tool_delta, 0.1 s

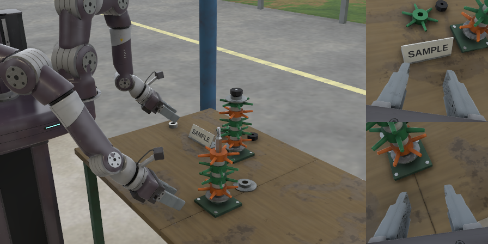R -38 644 965, 69 66 28, 37 0 -93, 50. L -50 612 1451, 73 66 15, 19 0 -98, 50. Base. Camera 731, -1 40 91, 100 2 0

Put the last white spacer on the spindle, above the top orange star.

R500500500 L492443514516502488500 B500500500
